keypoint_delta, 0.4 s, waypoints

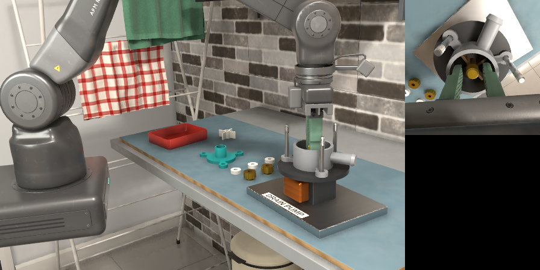R 191 278 804, 0 100 0, -8 0 -100, 30. Camera 408, -2 29 96, 100 6 0

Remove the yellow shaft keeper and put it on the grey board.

R500500500498500470503500529
